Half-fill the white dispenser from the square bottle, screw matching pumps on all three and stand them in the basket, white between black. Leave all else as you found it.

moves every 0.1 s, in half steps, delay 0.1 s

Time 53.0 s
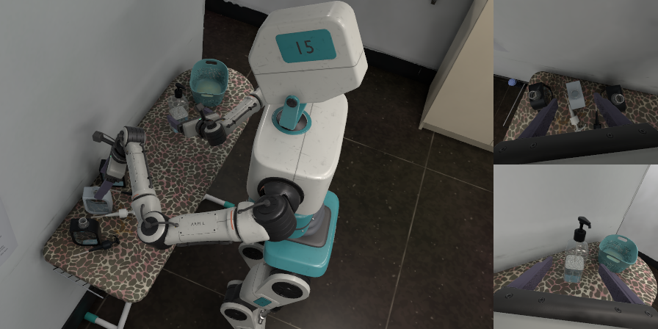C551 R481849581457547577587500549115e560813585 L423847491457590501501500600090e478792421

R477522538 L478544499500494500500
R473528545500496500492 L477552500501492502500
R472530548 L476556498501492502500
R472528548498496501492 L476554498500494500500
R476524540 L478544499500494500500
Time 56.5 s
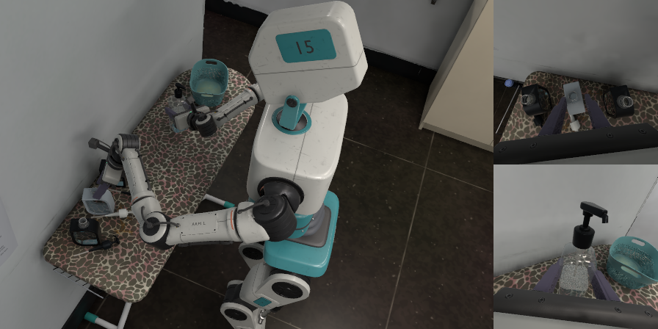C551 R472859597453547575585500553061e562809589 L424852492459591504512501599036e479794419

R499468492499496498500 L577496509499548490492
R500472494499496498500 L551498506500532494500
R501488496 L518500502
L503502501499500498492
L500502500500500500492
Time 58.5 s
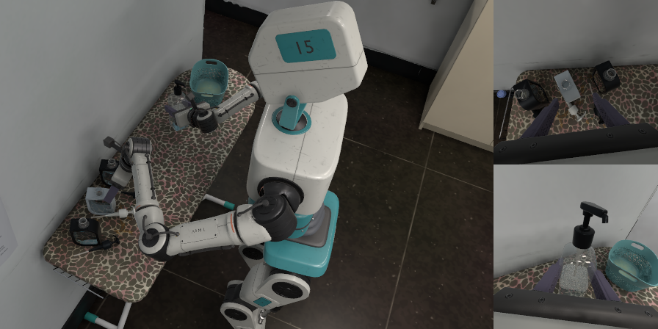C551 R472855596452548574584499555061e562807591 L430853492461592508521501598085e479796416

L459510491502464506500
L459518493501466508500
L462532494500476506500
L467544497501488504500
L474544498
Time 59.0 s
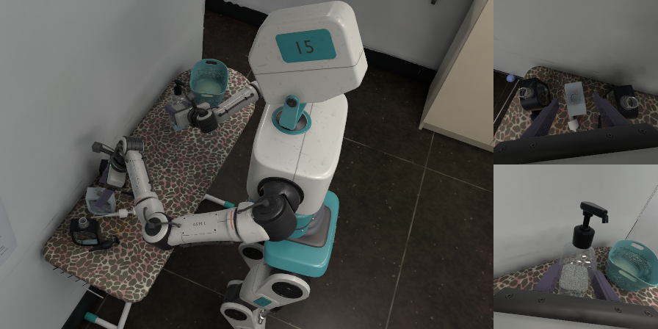C551 R472855596452548574584499555061e562807591 L420858491457590498496500600085e480796423

L481538500
L489520499
L497506499
L500500500500500500500
L500500500500500500492
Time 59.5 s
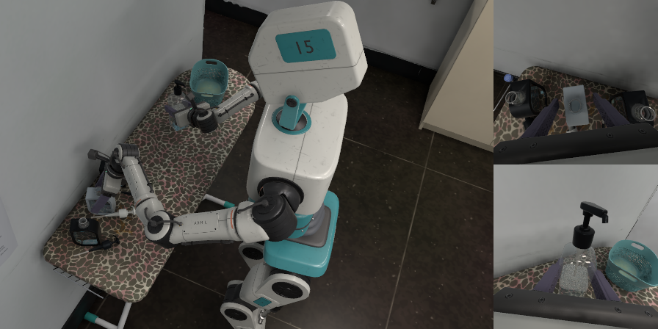C551 R472855596452548574584499555061e562807591 L417865490456590498495500600085e482798426

hold
L500498500
hold
L500498500500500500492
hold
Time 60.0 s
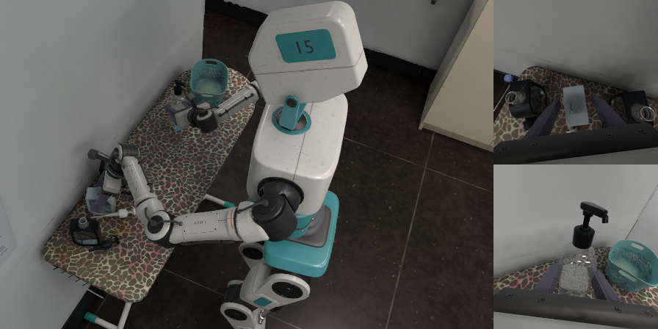C551 R472855596452548574584499555061e562807591 L417865491456590498495500600069e482798426

L500500500500500500492
hold
L500500500500500500492
hold
L500500500500500500492
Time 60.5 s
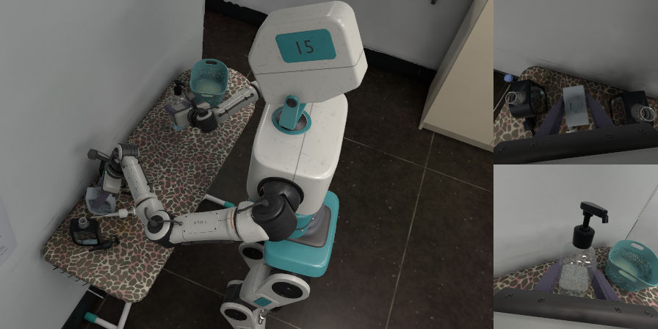C551 R472855596452548574584499555061e562807591 L417865491456590498495500600053e482798426

hold
L500500500500500500492
hold
L500500500500500500492
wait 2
L500480500
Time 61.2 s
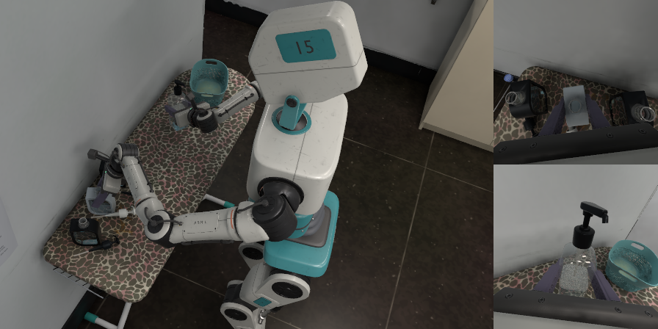C551 R472855596452548574584499555061e562807591 L417865491456590498495500600044e482798426

L502460499
L509448501499506498500
L522450501499514496500
L544462504498526494500
L563478506497538492500
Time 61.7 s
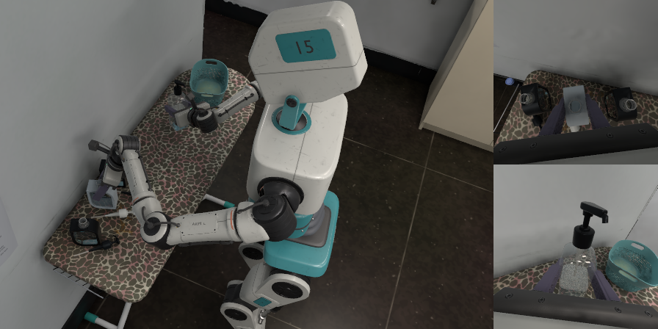C551 R472855596452548573584499555061e562807591 L420854491457591501503500600044e480795423

L573490509497546492500
R501496497 L575494510499548492500
R502490489499494496500 L575498510499546492500
R502484476499486492500 L575500508500546494500
R501486460501478489500 L575502508501548497500
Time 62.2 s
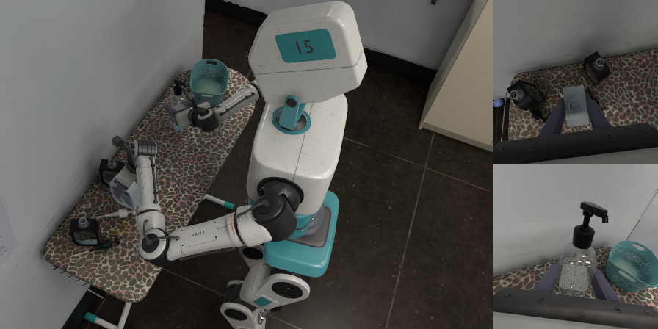C551 R472853593450550571581497559061e563806592 L443851494468593518549500587044e480796409

R502490444499470485500 L575504510502548499500
R503492440499466485500 L577508509502548499500
R503494442499466485500 L575508508504548499500
R503494440499466485500 L575510508504546501500
R502494438500464487500 L573514509505546502500
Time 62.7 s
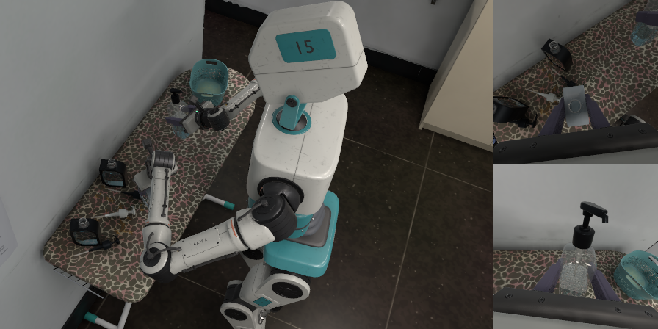C551 R473851577438558553557487581061e566801596 L464853496479592533583499556044e482797400

R504496439501464489500 L566520509508542504500
R505498441501464491500 L558524508508534504500
R503498440501464491500 L537530504505522502500
R504498439501464491500 L518534502500512500500
R504500439502464493500 L506534500
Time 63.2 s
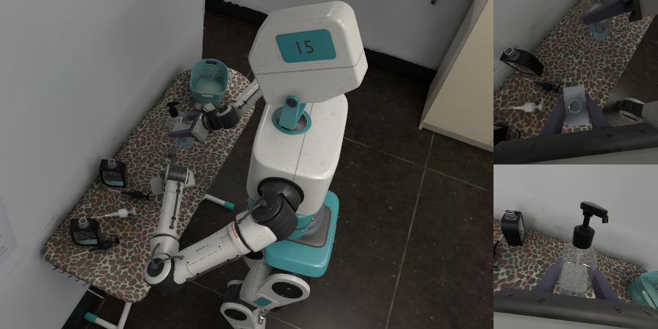C551 R474851562430563532528483594061e567798598 L476860498487590542595499532044e485800395

R504502439502464495500 L502530499500502500526
R504500437503462497500 L502518499
R506502439504462499500
R506502439504462499500 L500500500
R506504439504462501500
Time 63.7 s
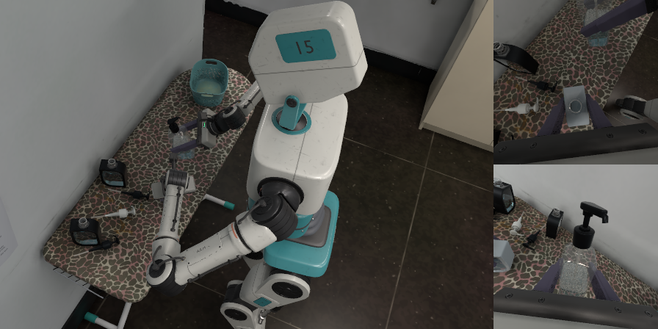C551 R475852543424565506489478597061e569795600 L477865498488590542595499530069e486802395

R506504439504464501500
R506506439505464502500
R506506439504462505500
R508506442504464505500
R508506451503470503500
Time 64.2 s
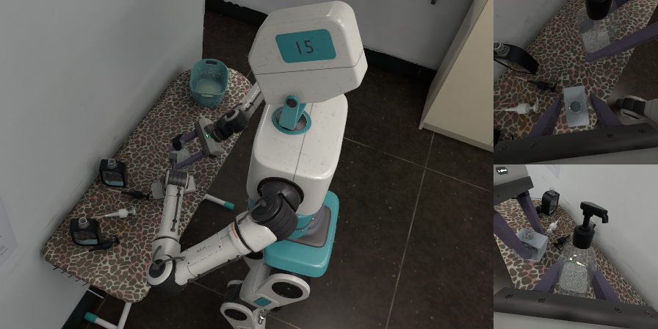C551 R477854526424563481457473586061e568794600 L477865498488590542595499530070e486802395

R506504462501478504500 L499496498
R504502480501488502500 L501482491
L505464484
L508442474
L510426467
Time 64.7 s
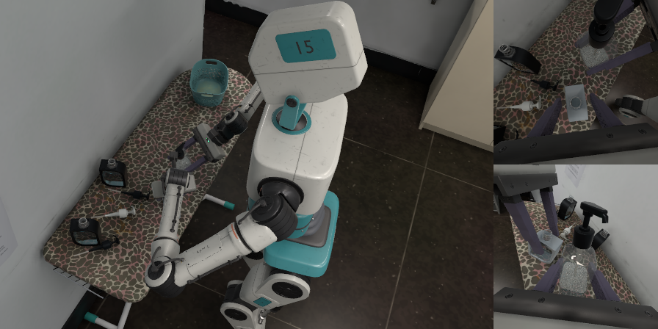C551 R478854521426562474448472581061e567794600 L478859495488590542595499530070e486800393

L511418475
L510416486499500498500e485470494
L507418502497504497500
L505420515496510499509
L506420523496514499500
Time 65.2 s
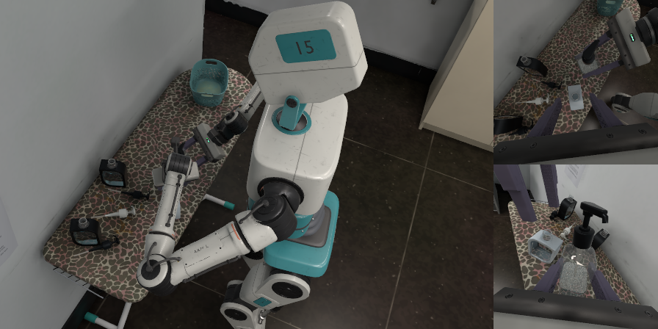C551 R478854521426562474448472581061e567794600 L480836492489591541596499528070e482791390

L505420528496516499512
L505424534494516500500
L507430540494518500500
L509444550495518498500
L511464556494518494500
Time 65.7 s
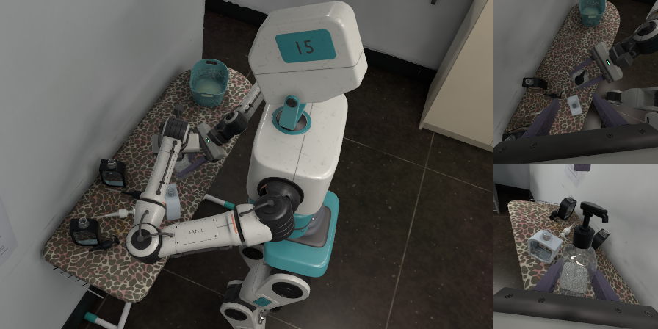C551 R478854521426562474448472581061e567794600 L481815501495593538599500513082e474779404

L509494550494516496500
L506514536497512497500
L504514518499506498500
hold
hold
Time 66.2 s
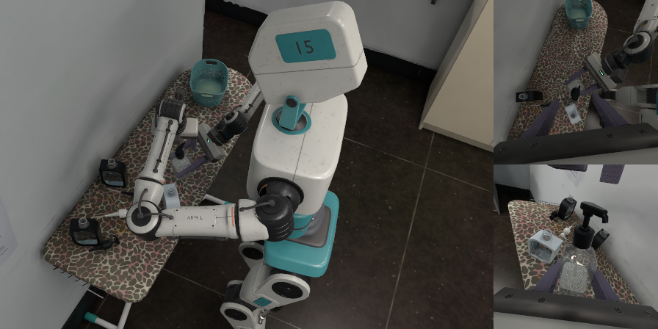C551 R478854521426562474448472581061e567794600 L483815511503594534600496502082e472776417

hold
L499512504
L499526511
L501538515
R500498500 L501546516
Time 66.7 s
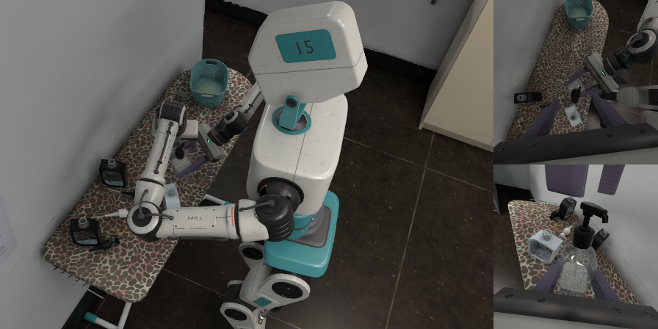C551 R478854521426562474448472581061e567794600 L483820513503594534600496502082e473778418

L501548516500502500500
L501546516
L501538515
L501528510
L502514506
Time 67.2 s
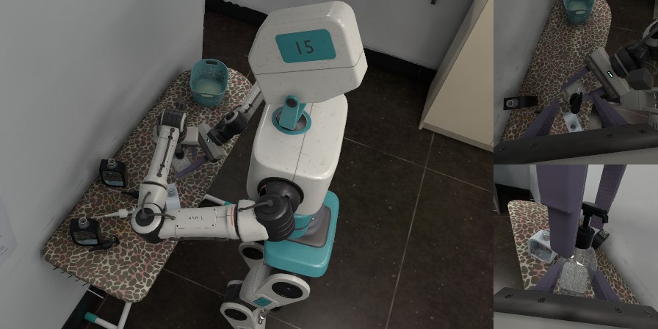C551 R478854521426562474448472581061e567794600 L483831517503594534600496501082e475784421

L501506502
hold
L499500498499500498460
L499498498499500498460
L500498500500500500460
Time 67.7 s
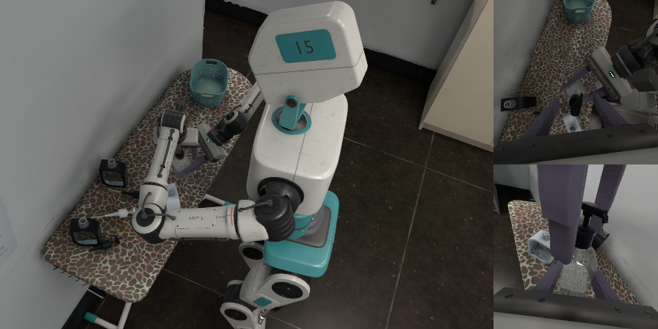C551 R478854521426562474448472581061e567794600 L483832517504594534600495501082e475784421

hold
L500500500500500500460
L500500500500500500460
L500500500500500500460
L502500499500500500470
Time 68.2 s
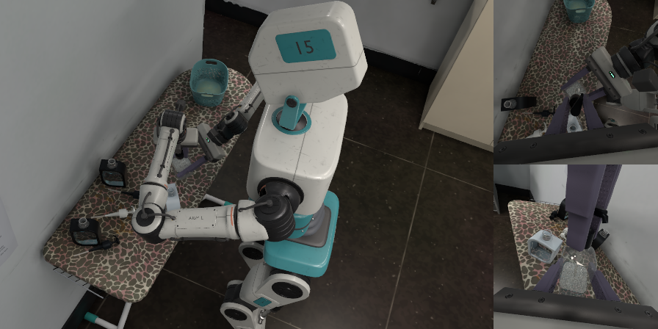C551 R478854521426562474448472581061e567794600 L483832517504594534600496501029e475784421

L500500500501492497500
L500500500499456485500
L500498500497418472500
L500498500496400463500
L500500500498396463500
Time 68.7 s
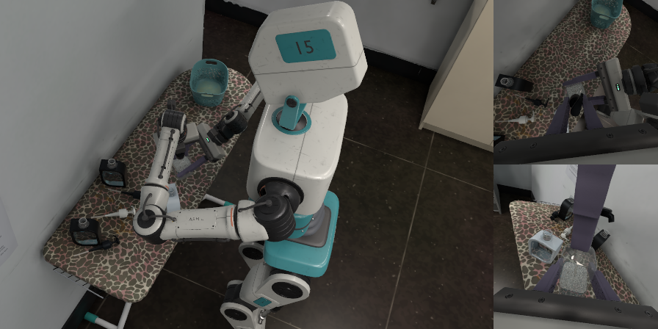C551 R478854521426562473447472580061e567794600 L484832517503594534589482541029e475786421

L500500500496398463500
L500500500496398463500
L500500500496398463500e516532509
L500500500496400463500
L500500500496400463500
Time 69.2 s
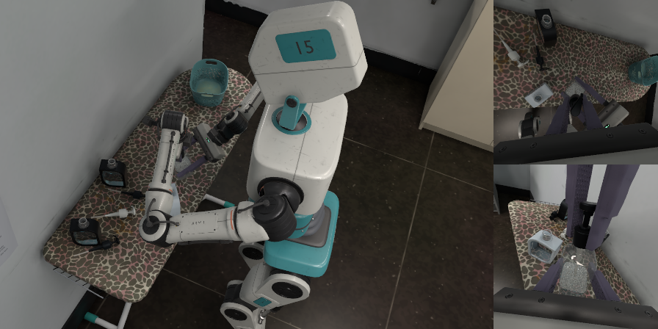C551 R478854521426562474448472581061e567794600 L483832517504594534496466594029e480795424

L500498500496398463500
L502498499496398463500
L502500499496398463500
L500500500496398463500
L500500500496400463500
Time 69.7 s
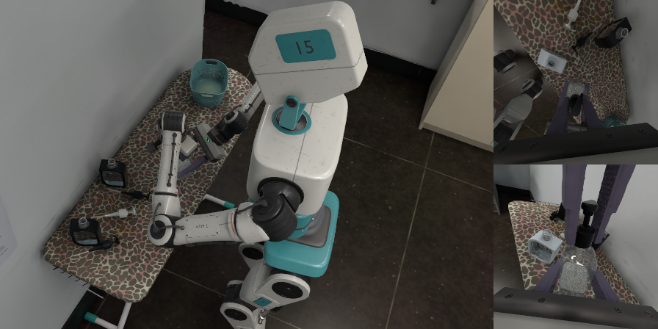C551 R478854521426562474448472581061e567794600 L483832517503594534417483553029e483801426

L500500500496400463500e511514509
L500500500496398463500e501500502
R500498500503500501500 L500498500496398463500e497496499
L500498500498398463500e497496499
L500500500498398463500e497496499
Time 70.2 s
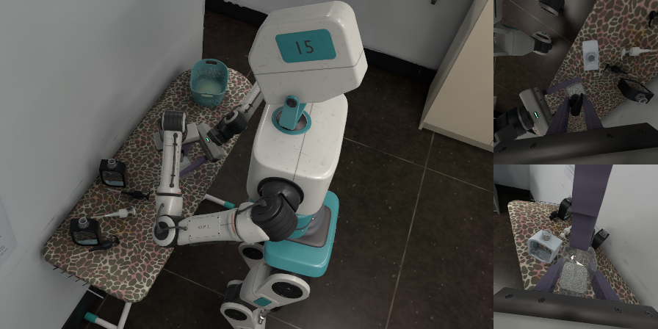C551 R478854521426562474448472581061e567794600 L483832517503594534410517460029e486804428

L500500500495400461500e501500504
L500498500495400461500e499498503
L500498500496398463500e501500502
L500498500496398463500e500502500
L500500500498398463500e499500498
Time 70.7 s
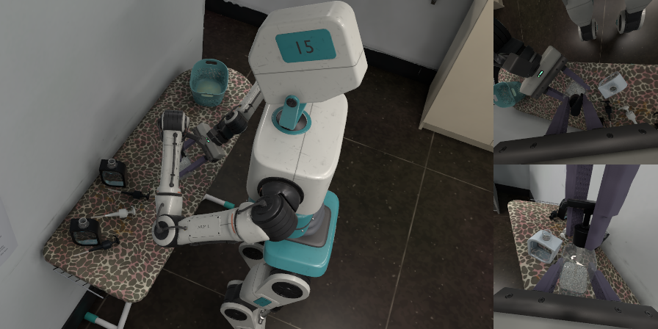C551 R478854521426562474448472581061e567794600 L483831517503594534491534406029e486804428

L498500501498398463500e503502501
L500500500496398463500e500500500
L500500500496398463500
L500498500497406465540e516518509
L500500500499442479540
